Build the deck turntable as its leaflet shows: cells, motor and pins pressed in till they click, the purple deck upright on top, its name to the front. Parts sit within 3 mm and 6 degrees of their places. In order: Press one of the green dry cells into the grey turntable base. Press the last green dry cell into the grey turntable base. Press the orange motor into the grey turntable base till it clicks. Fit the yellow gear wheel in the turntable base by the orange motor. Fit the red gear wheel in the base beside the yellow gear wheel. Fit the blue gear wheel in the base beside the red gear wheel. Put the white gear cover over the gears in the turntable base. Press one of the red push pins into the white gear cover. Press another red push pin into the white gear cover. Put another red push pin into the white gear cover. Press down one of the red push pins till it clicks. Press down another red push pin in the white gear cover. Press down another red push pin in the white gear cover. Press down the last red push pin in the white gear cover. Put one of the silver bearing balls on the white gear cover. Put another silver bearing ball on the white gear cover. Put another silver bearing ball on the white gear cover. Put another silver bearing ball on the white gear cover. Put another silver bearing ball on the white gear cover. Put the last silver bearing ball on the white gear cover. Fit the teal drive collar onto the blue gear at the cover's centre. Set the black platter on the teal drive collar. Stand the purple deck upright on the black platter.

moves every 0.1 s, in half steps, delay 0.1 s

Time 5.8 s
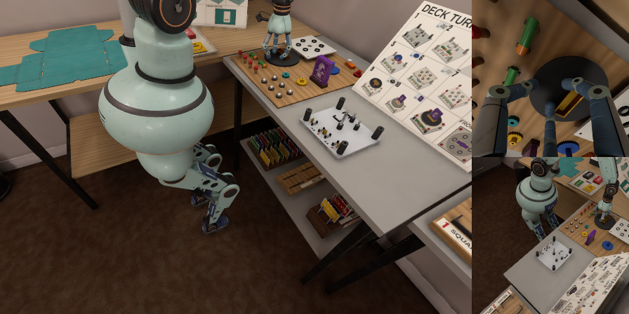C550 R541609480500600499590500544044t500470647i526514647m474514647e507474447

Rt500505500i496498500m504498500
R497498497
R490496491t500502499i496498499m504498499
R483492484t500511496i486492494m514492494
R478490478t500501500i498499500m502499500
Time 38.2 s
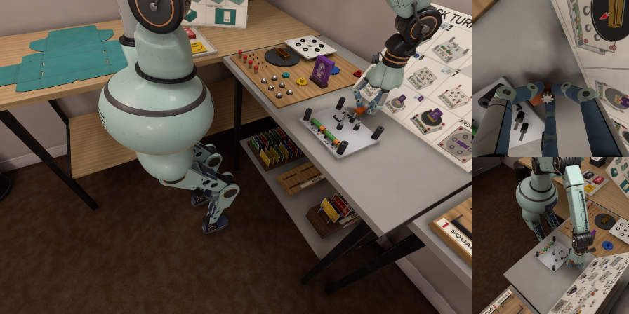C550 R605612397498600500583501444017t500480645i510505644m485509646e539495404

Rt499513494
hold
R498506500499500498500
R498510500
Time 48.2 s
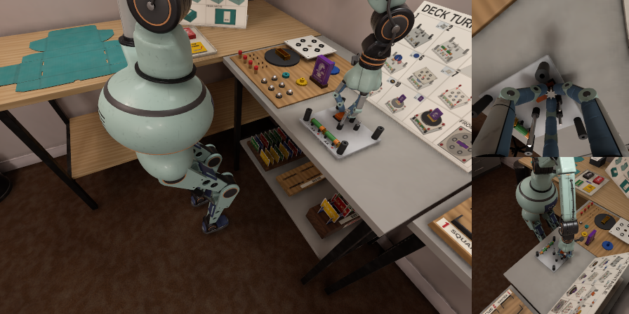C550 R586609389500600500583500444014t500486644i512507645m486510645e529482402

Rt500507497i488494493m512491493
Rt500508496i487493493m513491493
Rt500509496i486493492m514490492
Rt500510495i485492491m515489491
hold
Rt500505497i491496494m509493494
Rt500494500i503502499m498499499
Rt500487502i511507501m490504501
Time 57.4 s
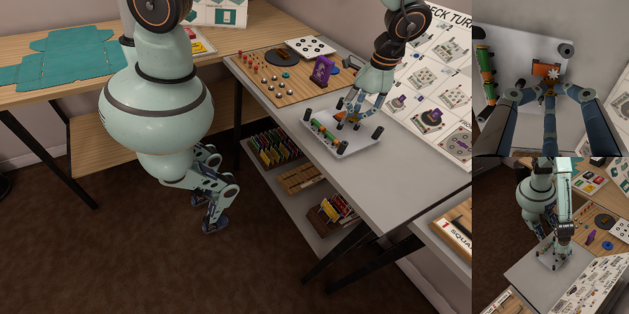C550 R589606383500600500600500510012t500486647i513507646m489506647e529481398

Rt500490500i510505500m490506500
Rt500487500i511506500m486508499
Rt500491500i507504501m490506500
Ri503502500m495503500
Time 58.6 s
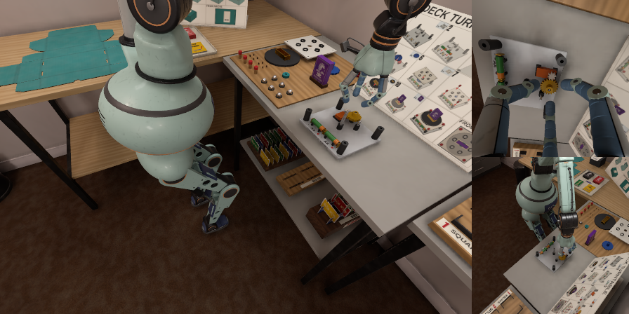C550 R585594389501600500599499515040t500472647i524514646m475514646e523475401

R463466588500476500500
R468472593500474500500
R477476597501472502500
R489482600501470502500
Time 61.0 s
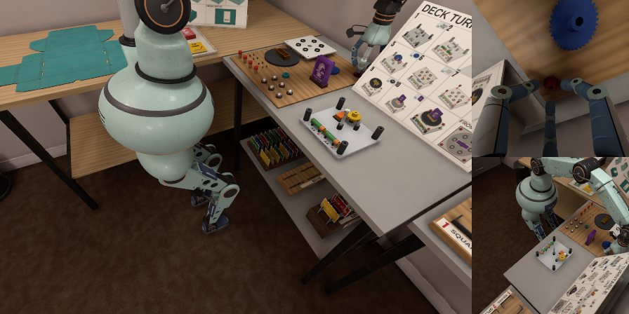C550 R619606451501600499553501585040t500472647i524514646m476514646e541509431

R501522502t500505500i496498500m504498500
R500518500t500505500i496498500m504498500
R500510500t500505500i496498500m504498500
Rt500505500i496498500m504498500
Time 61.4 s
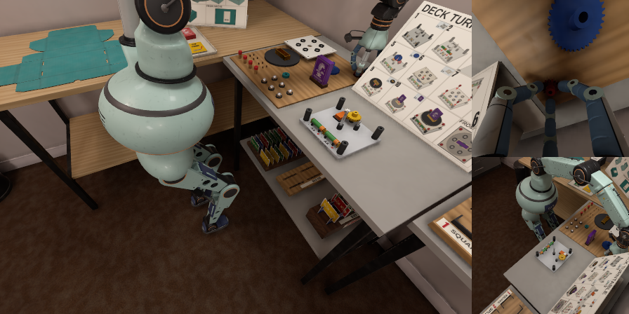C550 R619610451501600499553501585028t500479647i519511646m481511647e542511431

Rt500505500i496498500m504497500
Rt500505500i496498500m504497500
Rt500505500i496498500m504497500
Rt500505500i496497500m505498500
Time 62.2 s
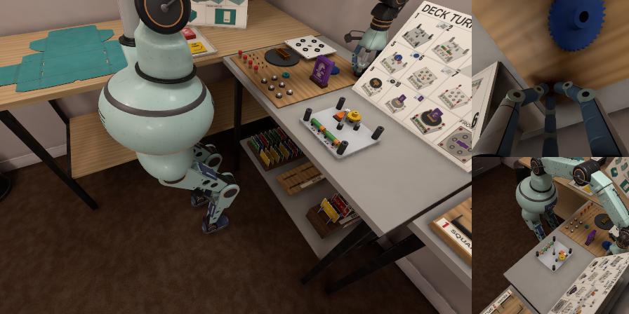C550 R619610451501600499553501585012t500488647i513508647m487507647e542512431

Rt500511494i486492491m513492491
Rt500510495m513493492
R500488500i487492492
R500466500m513495493
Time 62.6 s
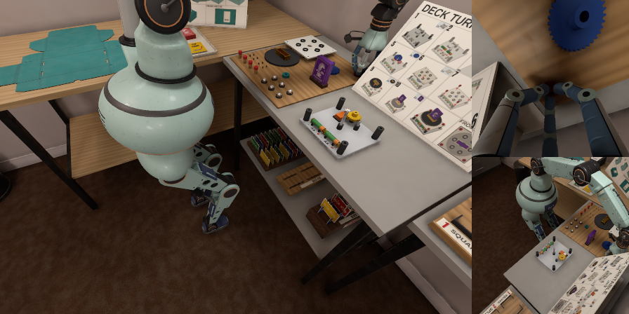C550 R619610451501600499553501585010t500489646i512507646m488506646e542512431

R491442494500498500500
R475426484500496500500
R453426471500492500500
R431442453500486500500
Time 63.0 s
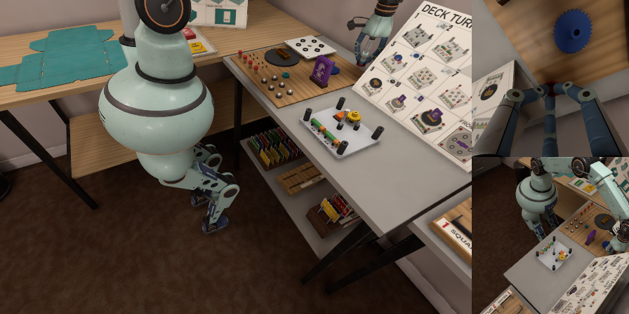C550 R615597449501600499551500586010t500489646i513507646m488506646e538502430

R420460438500484502500
R420472430500484502500
R426480423500482502500
R433488417500480502500
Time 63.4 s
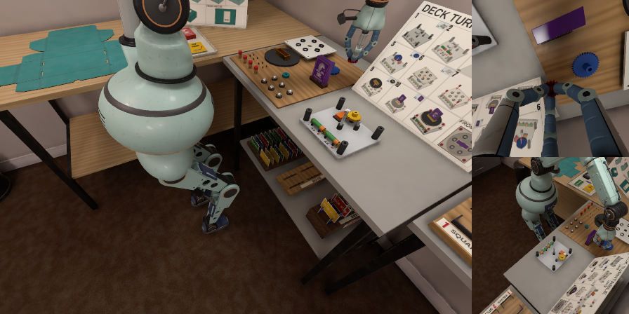C550 R598589435502600500541500591010t500489646i513507646m488506646e526481423

R444494407500480502500
R454498399498480501500
R467502396498480501500
R480506393500480502500
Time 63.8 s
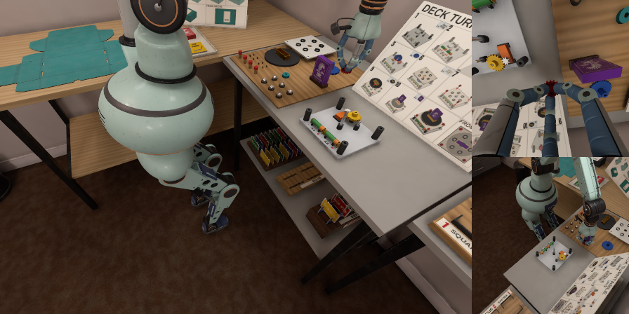C550 R586588414501600500526500597010t500489646i513507646m488506646e518471414

R494512394500482500500
R503516392498482500500
R513522394498482501500
R519530402498484501500
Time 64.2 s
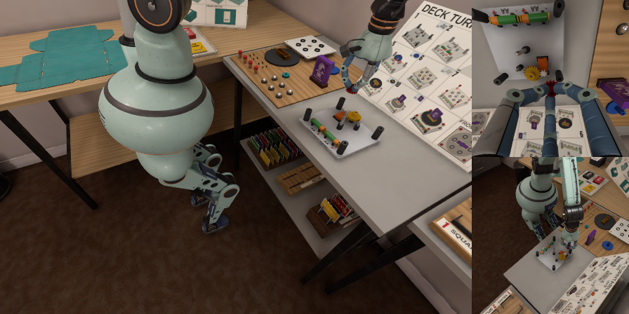C550 R585590391501600500512500599010t500489646i513507646m488506646e519470405

R522536417498488500500
R517536444499492498500
R509528471
R504514491498498500500
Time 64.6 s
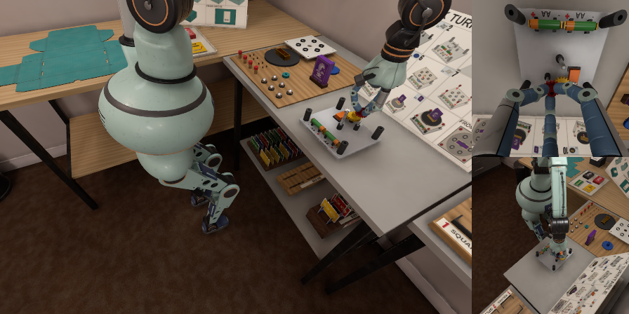C550 R589598375501600500504500600010t500489646i513507646m488506646e525477396

hold
hold
R500498500
R500498498
R499500494500502500500
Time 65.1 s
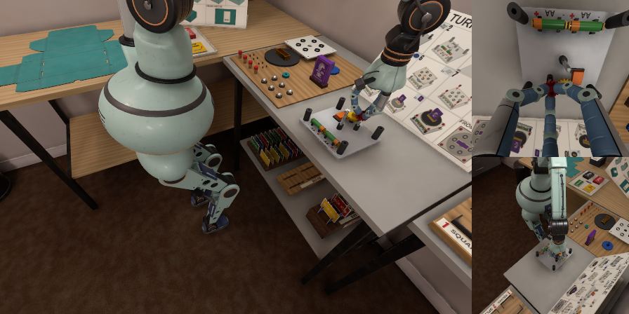C550 R589599375501600500503500600010t500489646i513507646m489506646e526479395

R499504494
R501506496
R502510500i486492492m512495494
R500514500
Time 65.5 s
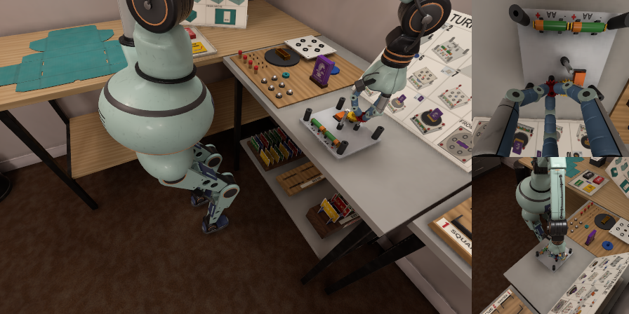C550 R589599374501600500504500600010t500489646i513507646m489506646e527479395

R500520500
R500524500
R500520500
R500514500
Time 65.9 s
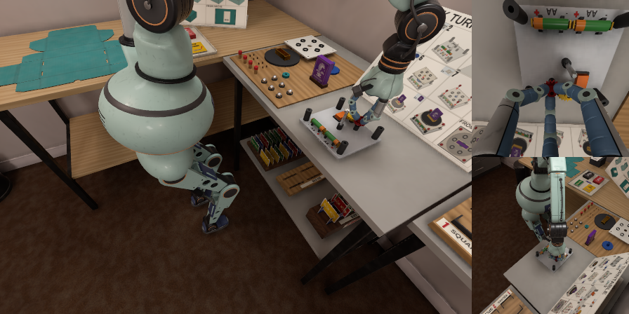C550 R589604374501600500504500600010t500489646i513507646m488506646e529481394

hold
hold
R500502500
hold
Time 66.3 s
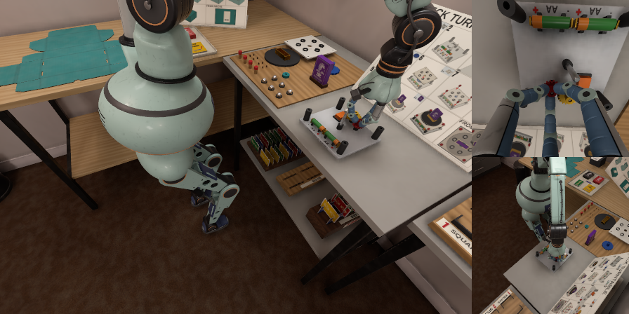C550 R589605374501600500504500600010t500489646i513507646m488506646e529482394

hold
Rt500505498i493496496m506497497
Rt500500499i499500500m501500500
Rt500498500i502501500m498501500
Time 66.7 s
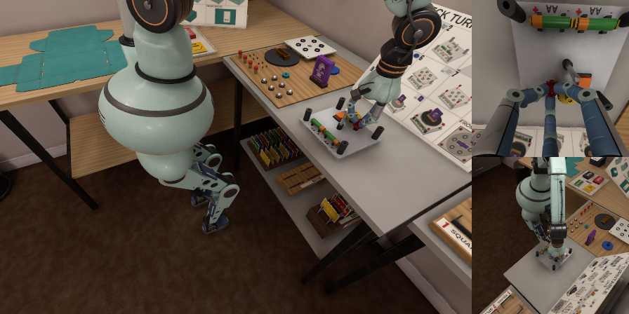C550 R589605374501600500504500600011t500489646i513507646m488507646e529482394

Rt500496500i504502500m497502500
Rt500488500i509505500m491505500
Rt500484500i514508500m487507500
Ri509505500m491506500
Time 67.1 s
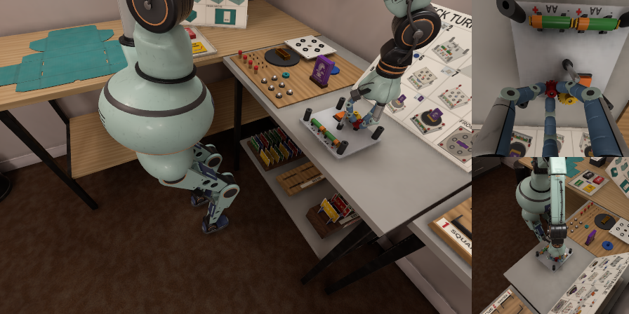C550 R589606374501600500504500600026t500480646i519511646m482510646e529482394

Ri504502500m495503500
hold
hold
R500488502
R500470502
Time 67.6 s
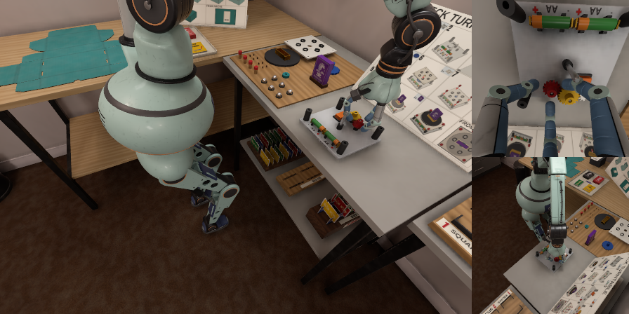C550 R589606374501600500504500600043t500471646i526515646m475514646e529482394

R501458521500502500500
R504452552500506500500
R504454579500506500500
R505464592500508500500
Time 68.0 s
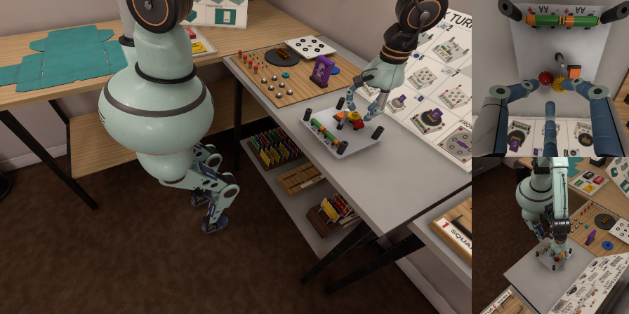C550 R590597379501600500506500600043t500471646i526515646m475514646e526478397

R504474596501508502500
R505480600501508502500
R505486600502508500500
R505488602502508500500
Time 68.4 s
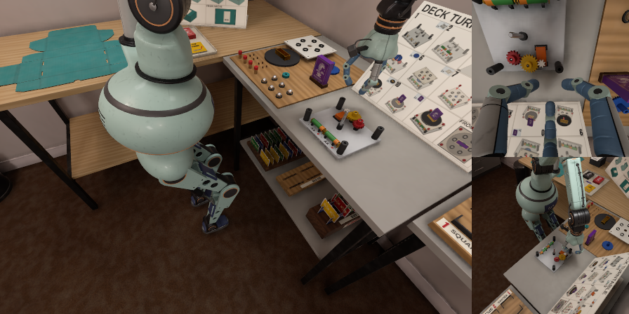C550 R591591400501600499512501599043t500471646i526515646m475514646e523474407

R505492600502508500500
R507496602502510500500
R505500602502510500500
R505504602502508500500
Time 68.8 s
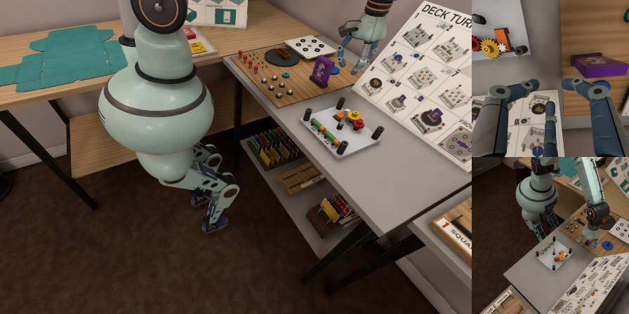C550 R592589422500600499519501598043t500471646i526515646m475514646e522475417

R506510598502508500500
R505516600502508500500
R504528596502508500500
R506540590500508500500
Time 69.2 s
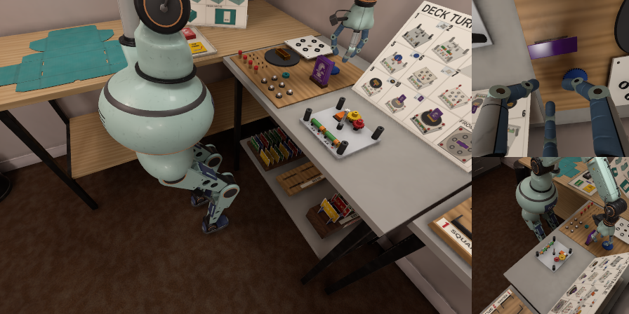C550 R594591444500600500525500597043t500471646i526515646m475514646e524479426

R505544567500506500500
R503544540
R500532516
R499516504502500499500
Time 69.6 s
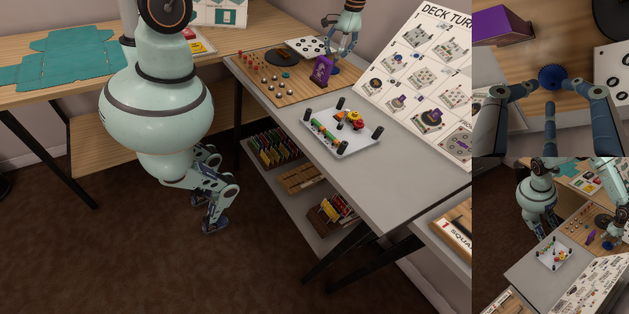C550 R595600459500600499529501596043t500471646i526515646m475514646e528488434

hold
R500500498
hold
hold
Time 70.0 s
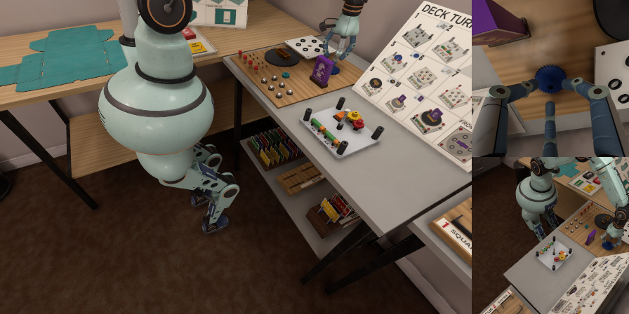C550 R595602460500600500529500596043t500471646i526515646m475514646e529489435

R500512502t500504500i496498500m504498500
R500526502
R501530502500500502500t500504500i496498500m504498500
R502522500t500504500i496498500m504498500
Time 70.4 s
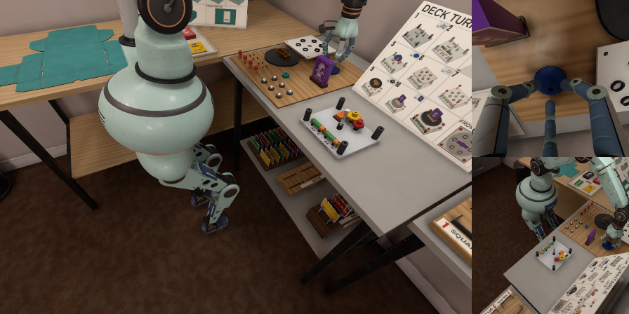C550 R595605460500600500529500596037t500474646i523513646m477513646e530490435

R500512500t500504500i496498500m504498500
Rt500504500i496498500m504498500
Rt500504500i496498500m504498500
Rt500504500i496498500m504498500
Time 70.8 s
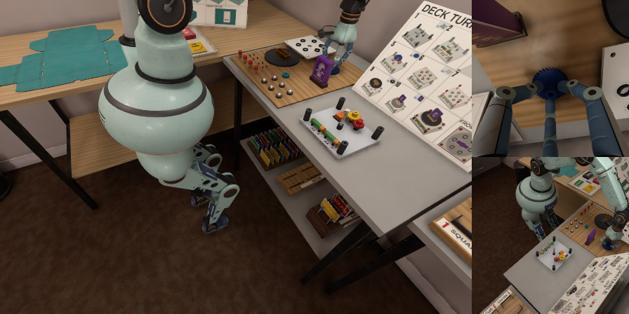C550 R595608460499600500529500596027t500479646i519511646m482511646e531492435

Rt500504500i496497500m504497500
Rt500504500i496497500m504497500
Rt500504500i496497500m504497500
Rt500504500i495498500m505498500
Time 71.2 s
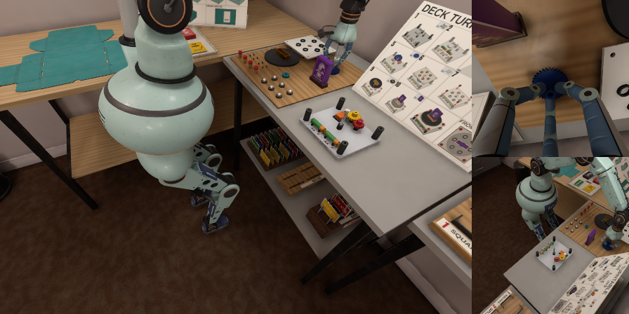C550 R595608460499600500529500596017t500484646i514508647m486508647e531492435

Rt500502499i496498498m504498498
Rt500506497i491495495m509495495
R500498500t500510494i487492491m513492491
R501486494500502500500m513492492
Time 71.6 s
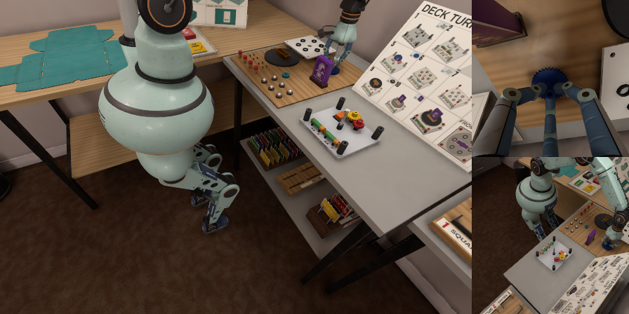C550 R595608460499600500529500596013t500485646i512507647m488507647e531492435

R502472482500506500500
R507464454500518500500m512493493
R509462426500528500500i489493493
R508466412500532500500
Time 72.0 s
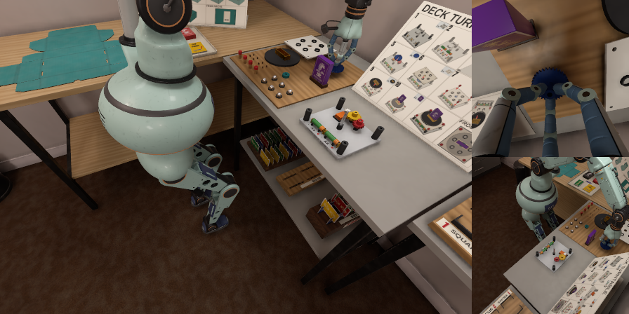C550 R596602453500600500538500592012t500485646i512507646m489507646e529488432

R505470407500536500500
R502474404500538500500
R498476405500536500500
R493478408500536500500
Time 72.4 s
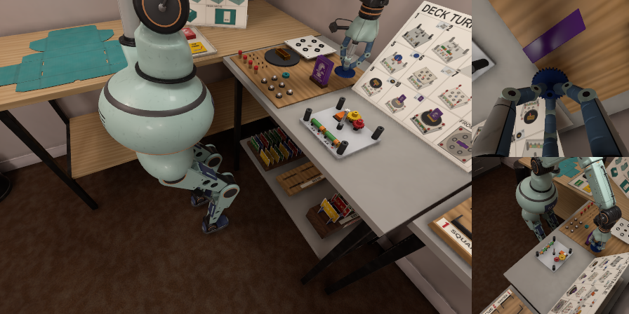C550 R596596432500600501562499579012t500485646i512507646m489507646e527482422

R489478407498536501500i489492494m511492493
R485480408498536501500
R480482409500536500500
R474484410500536500500
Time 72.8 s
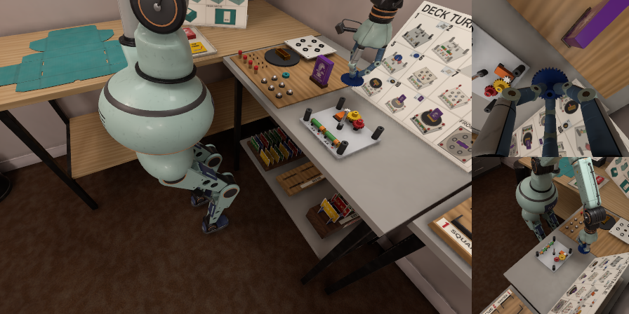C550 R593591412500600501581500559012t500485646i512507646m489507646e524476413

R471484413498536500500
R469486415498536501500
R463490413500536502500
R458494414500536500500
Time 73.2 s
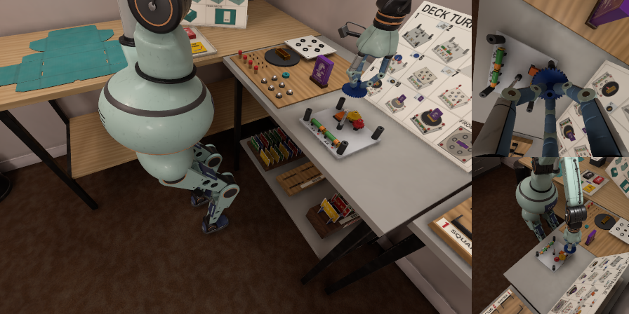C550 R586588393500600500594500534012t500485646i512507646m489507646e520471405

R457496420498534500500
R463504438498526501500
R475512459500518502500
R489510479
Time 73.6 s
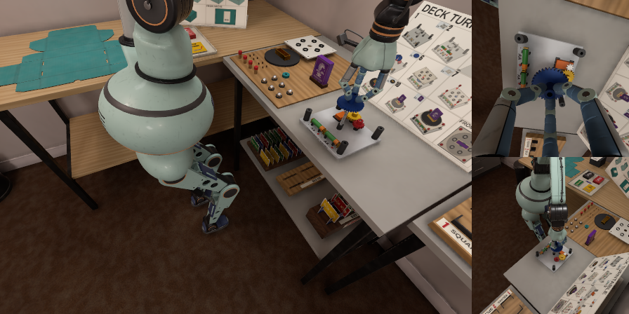C550 R578588377500600500599500512012t500485646i512507646m489507646e515468399

Rt500510495i490491493m510491493
R500500500498500500500
hold
hold
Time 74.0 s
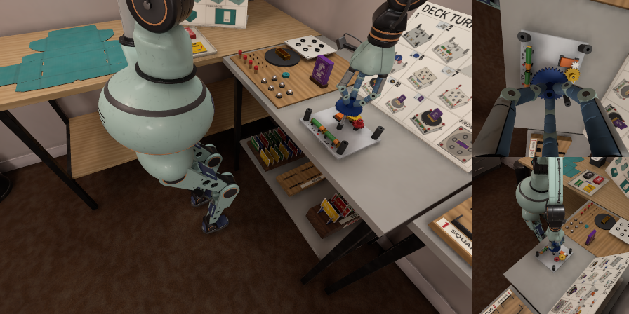C550 R577589376500600500600500510012t500485646i512506646m489506646e516468397

R502504499501500502500
R503510497501502502500
R503516497
R502520499
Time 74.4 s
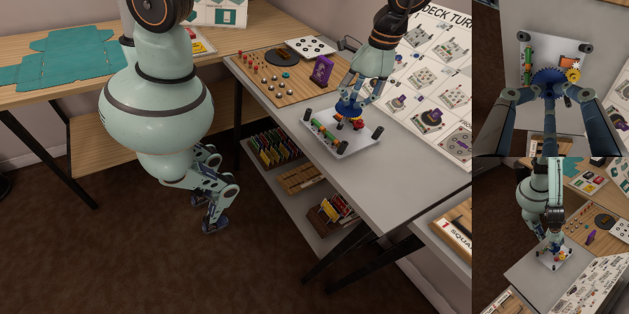C550 R577590375499600500600501509012t500484646i512506646m488506646e517469397

R500532500
R500544500
R500546500
R500540500
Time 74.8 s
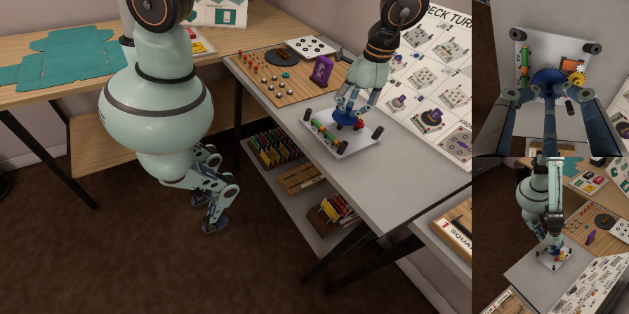C550 R577598375499600500600501509012t500484646i512506646m488506646e520472396

R500526502
R500514502
R500506500
Rt500511495i491492495m510492494
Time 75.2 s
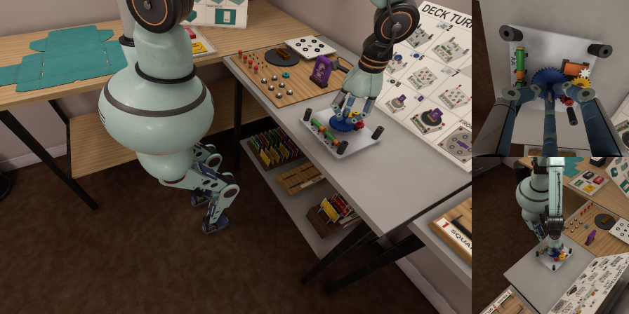C550 R578603375499600500600501509012t500484646i512506646m489506646e523475395

hold
hold
R500502500t500506497i495496497m505496497
Rt500499500i500500499m501500500
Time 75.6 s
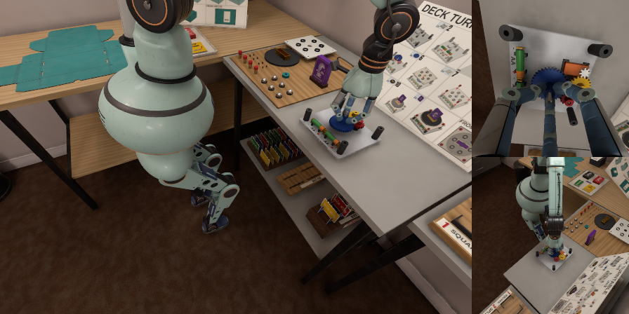C550 R578603375499600500600501509012t500484646i512506646m488506646e524476395

Rt500498500i502501500m498501500
Rt500496500i503502500m496502500
Rt500490500i510506500m489506500
Rt500478500i520512500m479512500
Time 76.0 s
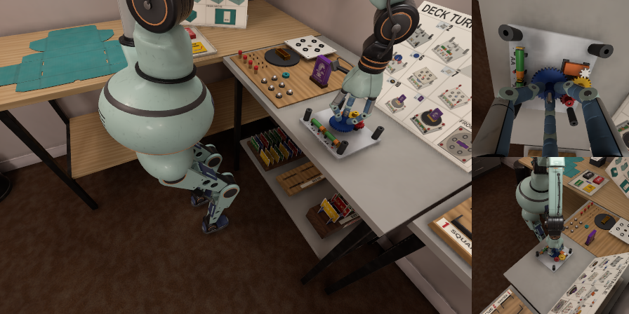C550 R578604375499600500600501509017t500482646i514507646m487507646e524476395

Rt500470500i527517500m472517500
Rt500465500i531519500m468519500
Ri524514500m476514500
hold
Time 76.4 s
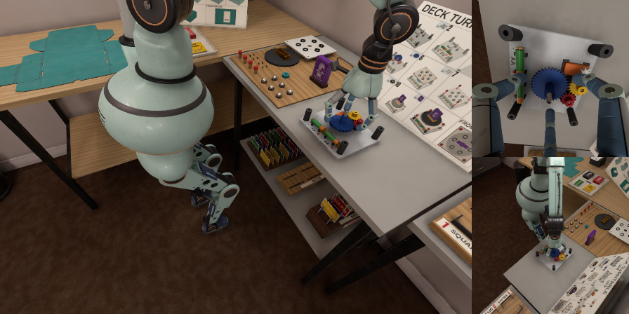C550 R578604375499600500600501509093t500443647i546527647m453527647e524476395

hold
hold
hold
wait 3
R500488500
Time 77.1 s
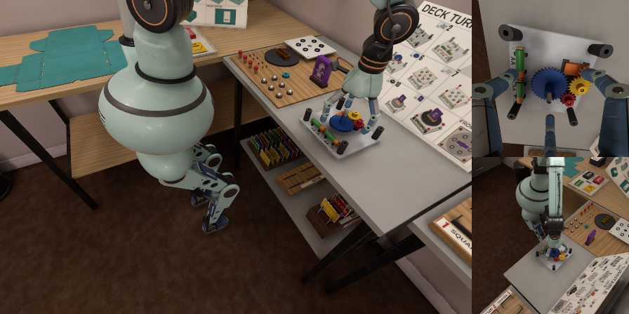C550 R578604375499600500600501509112t500436646i555532647m445532647e524476395

R500468500
R500454518
R501444548500502500500
R501452574
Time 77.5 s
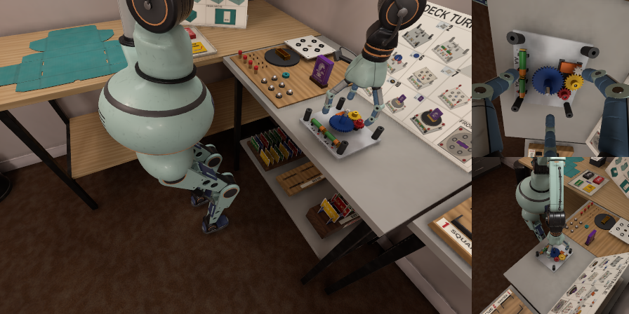C550 R578596378500600500600500509112t500436646i555532647m445532647e520472397

R503466591500504500500
R503480599
R502488605502504500500
R502492605502504500500
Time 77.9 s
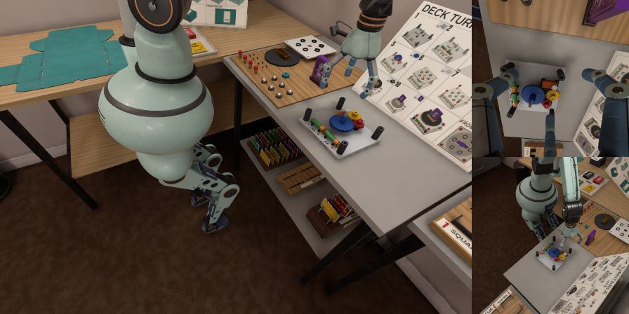C550 R578589399500600500600500506112t500436646i555532647m445532647e515467406

R504496604502504500500
R504500604
R502502603502504500500
R502502605
